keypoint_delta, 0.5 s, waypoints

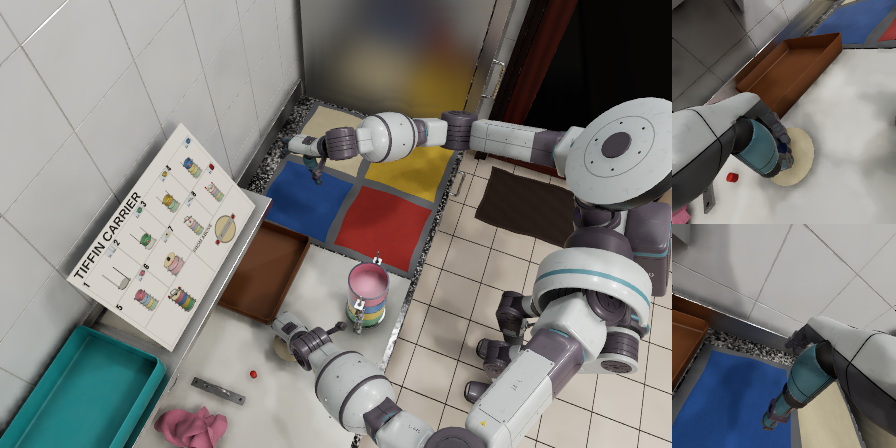R -108 1363 1021, -10 99 8, -76 -13 63, 119, tips 21 -14 152, 30 130 154, 6 130 155. L -118 1488 504, 1 100 1, 71 0 -71, 16, tips 21 -39 153, 29 -76 154, 6 -77 154. Base. Camera 1519, 0 86 51, 100 0 0

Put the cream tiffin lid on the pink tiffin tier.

R500500500t500500500i500500500m500500500 L501312501489500510511500488t502485496i500511497m500504498 B500500500
